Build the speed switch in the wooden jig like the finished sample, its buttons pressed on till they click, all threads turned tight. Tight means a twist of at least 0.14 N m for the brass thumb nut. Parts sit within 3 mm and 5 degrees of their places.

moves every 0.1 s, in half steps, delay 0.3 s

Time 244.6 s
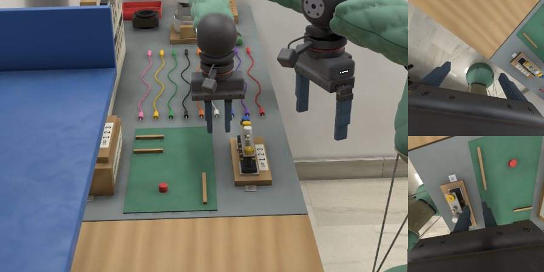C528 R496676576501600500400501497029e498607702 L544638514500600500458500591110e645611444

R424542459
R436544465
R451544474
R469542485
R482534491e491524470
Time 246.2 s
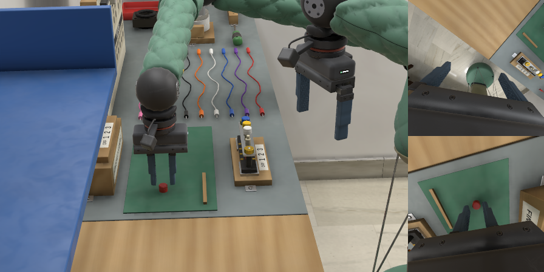C528 R470697562500600500400500497029e492620685 L545637514500600500458500591110e645611444

hold
hold
R502496502500500500482
hold
hold
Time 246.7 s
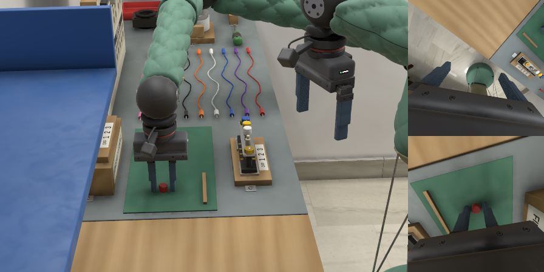C528 R470700562500600500400500497029e492622685 L545637514500600500458500591110e645611444

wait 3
R502486502
R506474504
R525460513
R549450524e507476516
R573446533e511470529
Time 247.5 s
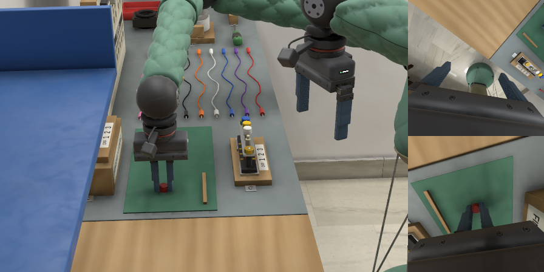C528 R470699562500600500400500497018e492621686 L544637514500600500458500591110e645611444

R586446540e512470537
R596450544
R598452544
R592458542
R586464540e511480525
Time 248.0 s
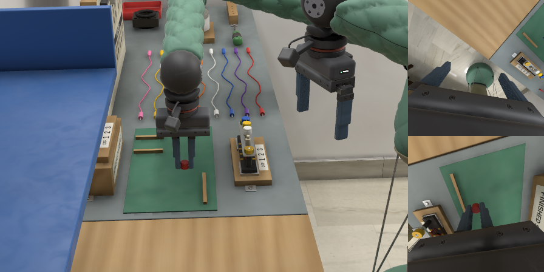C528 R487686569499600500400499497018e496612696 L545637514500600500458500591110e645611444

R578470536e511480521
R567476529
R553482524
R539488520
R523496513
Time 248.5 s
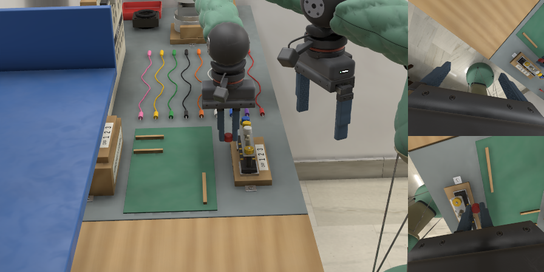C528 R509677579500600500400500497018e499605704 L545637514500600500458500591110e645611444

R514502507
R506506502
R504510502
R502510504
R500510504
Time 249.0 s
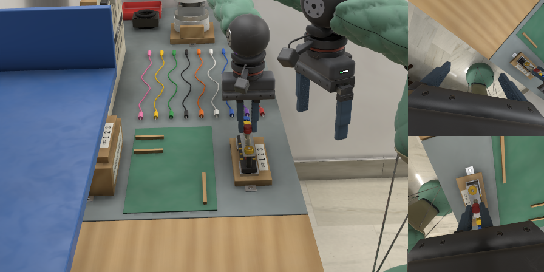C528 R517676582500600500400500497018e500605706 L544637514500600500458500591110e645611444

R500508502
R502506502
R502502502
hold
hold
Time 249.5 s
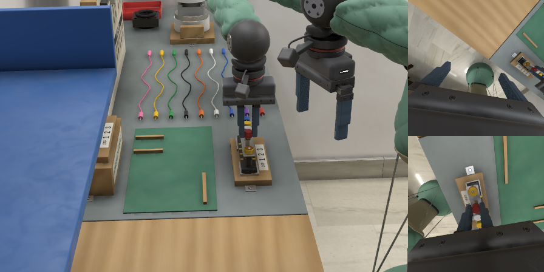C528 R517679582500600500400500497018e499606706 L545637514500600500458500591110e645611444

R502498502500500500510
R502498502500500500507
hold
hold
R500496502
R500488502
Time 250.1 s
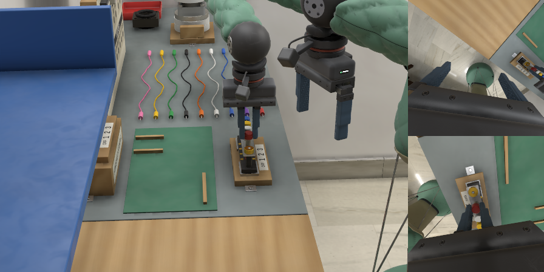C528 R517680582500600500400500497026e499606706 L545637514500600500458500591110e645611444

R502480502
R502478502
R502482502e500496496
R500488502e500496496
hold
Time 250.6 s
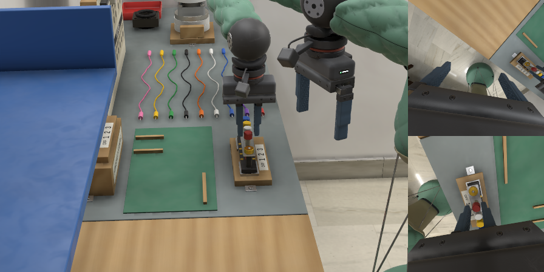C528 R517677582500600500400500497025e500605706 L545637514500600500458500591110e645611444

hold
R502498502500500500475
hold
hold
hold
hold
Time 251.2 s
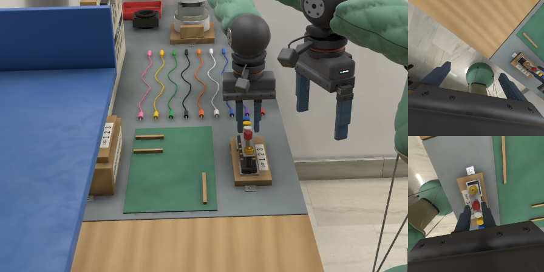C528 R517676582500600500400500497019e500604706 L544637514500600500458500591110e645611444

R500502504
R500508504
hold
R502502502
hold
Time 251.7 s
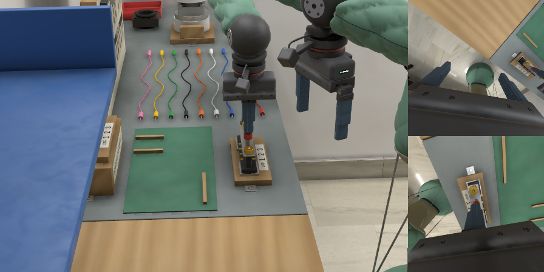C528 R517676582500600500400500497000e500605706 L545637514500600500458500591110e645611444

hold
R502506502
R502510502
R502516502
R500520504
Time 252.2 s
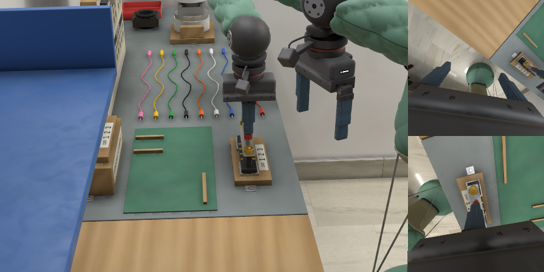C528 R517677582500600500400500497000e500605706 L545637514500600500458500591110e645611444

R500524504
R500528502
hold
hold
R502522504
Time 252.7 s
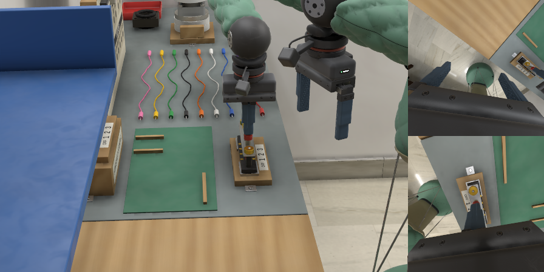C528 R517677582500600500400500497000e500605706 L545637514500600500458500591110e645611444

R502514504
R502508504
R502504504
R502502504
hold
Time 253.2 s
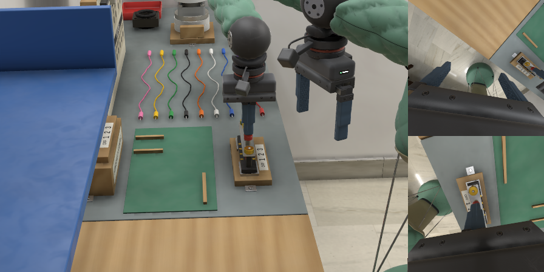C528 R517677582500600500400500497000e500605706 L544638514500600500458500591110e645611444

hold
hold
R502496502
R502490506
R501486520
R500490534e505502528
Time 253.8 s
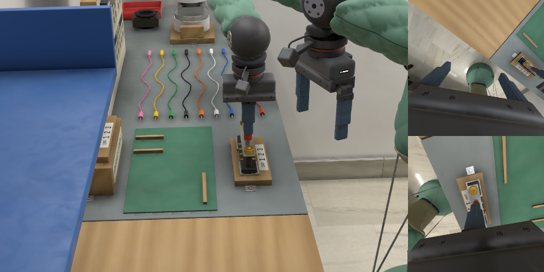C528 R517677582500600500400500497000e500605706 L545637514500600500458500591110e645611444

R500500534
R501508522
R500512510
R500512504
R502514502
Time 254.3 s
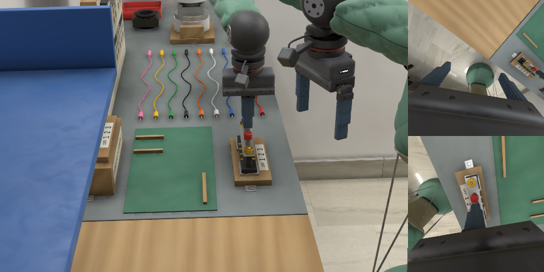C528 R517676588500600500400500497000e501605712 L545637514500600500458500591110e645611444

R502520502
R500526502
R500528504
R500528502
hold
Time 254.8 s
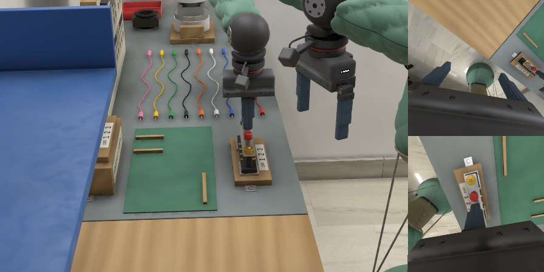C528 R517677588500600500400500497000e501606712 L545637514500600500458500591110e645611444

R500520504
R500514504
R502508502
R502502502
hold
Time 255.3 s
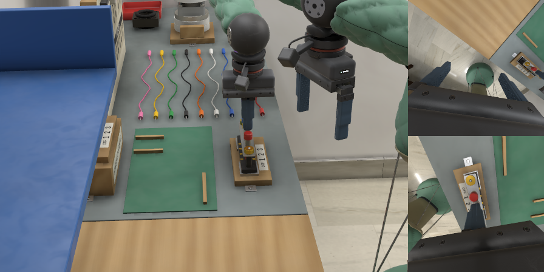C528 R517677588500600500400500497000e501606712 L545638514500600500458500591110e645611444

hold
R502496504
R502488506
R501486520
R501490532e507502526
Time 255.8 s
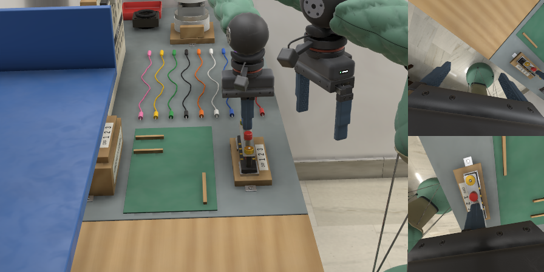C528 R517677588500600500400500497000e501606712 L544637514500600500458500591110e645611444

R501500532
R501508522
R501512512
R502514504
R502514502
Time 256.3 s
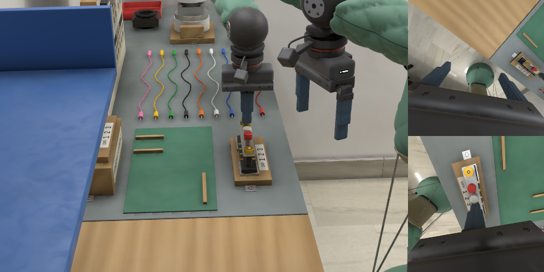C528 R516676593500600500400500497000e503606718 L545637514500600500458500591110e645611444

R502520502
R500526502
R500528502
hold
hold
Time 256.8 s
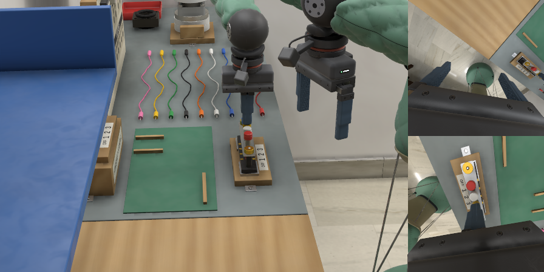C528 R517677594500600500400500497000e502607719 L545637514500600500458500591110e645611444

R500520504
R502512504
R502506504
R502502502
R502502502
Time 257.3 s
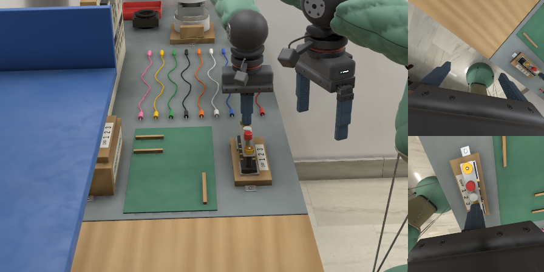C528 R516677594500600500400500497000e502608719 L544638514500600500458500591110e645611444

hold
hold
hold
R502496502
R502488506
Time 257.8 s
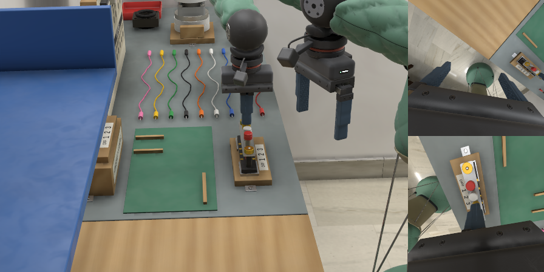C528 R516677594500600500400500497000e502607719 L545637514500600500458500591110e645611444

R501486520
R501490532e509500526
R501500532e507504524
R501508522e499512514
R502512510
R500514504
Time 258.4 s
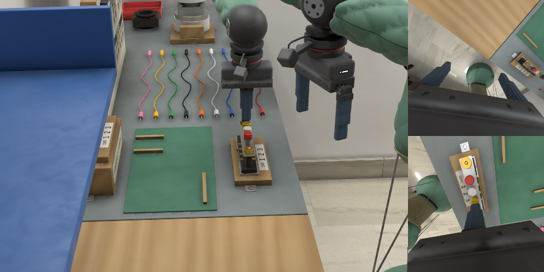C528 R516675598500600500400500497000e505607724 L544637514500600500458500591110e645611444

R502514502
R502520502
R502526502
R500528502
hold
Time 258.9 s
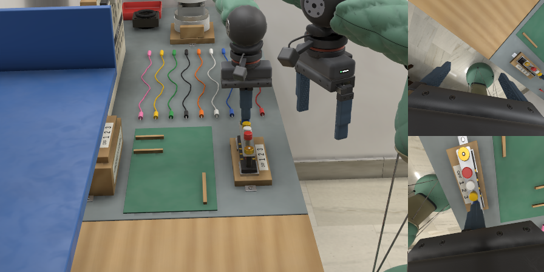C528 R516677600500600500400500497000e504608725 L545637514500600500458500591110e645611444

hold
R502520504
R502514504
R502508504
R502502502
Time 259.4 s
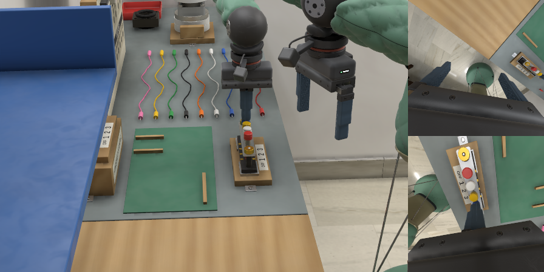C528 R516677600500600500400500497000e504609725 L545637514500600500458500591110e645611444

R502502502
hold
hold
hold
R502492502
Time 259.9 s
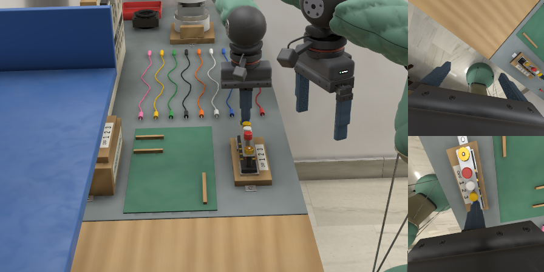C528 R516677600500600500400500497000e504609725 L544637514500600500458500591110e645611444

R502478502500500500510
R502452508500500500506e508484504
R501430518500500500540e515476515
R496416536500500502540e522480535
R493416556500500500540e528490551
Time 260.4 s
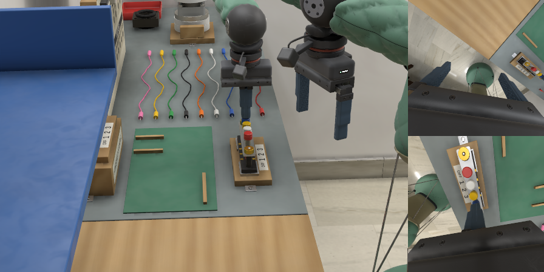C528 R516674600500600500400500497000e505607726 L544637514500600500458500591110e645611444

R491426572500500500540e531502565
R490434582500500500537e533508570
R490444586e533516572
R490454582e533518568
R493466572
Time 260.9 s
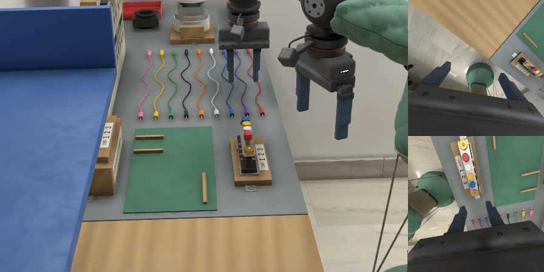C528 R514654613500600500400500497057e514604742 L545637514500600500458500591110e645611444

R493476558
R496488540
R499496524
R502500510
hold
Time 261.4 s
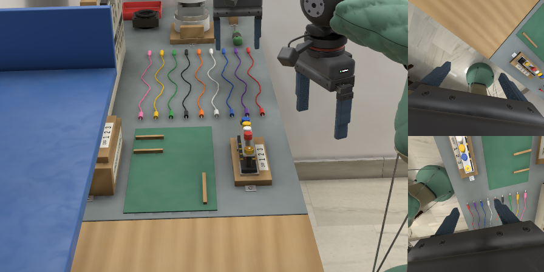C528 R512645632500600500400500497080e522609757 L544637514500600500458500591110e645611444

hold
hold
hold
hold
hold
R504496498
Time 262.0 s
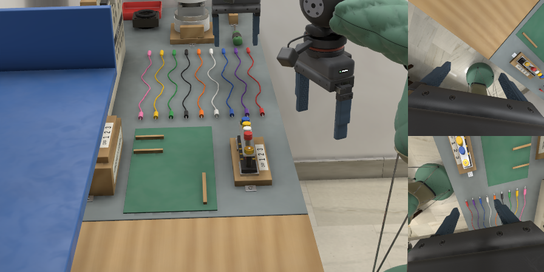C528 R512645634500600500400500497080e523610758 L544637514500600500458500591110e645611444

hold
hold
R502498500
hold
hold
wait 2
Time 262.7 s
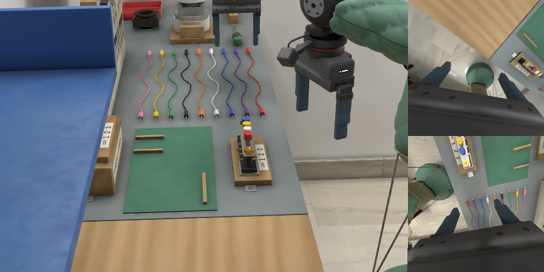C528 R512645634500600500400500497080e523610758 L544637514500600500458500591110e645611444

hold
hold
hold
hold
hold
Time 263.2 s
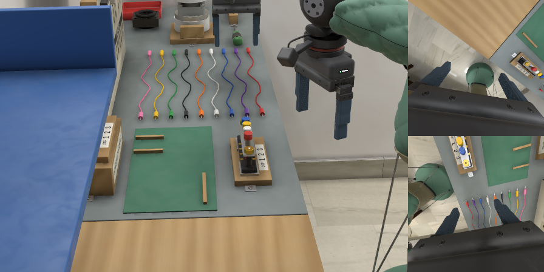C528 R512645634500600500400500497080e523610758 L544637514500600500458500591110e645611444

done
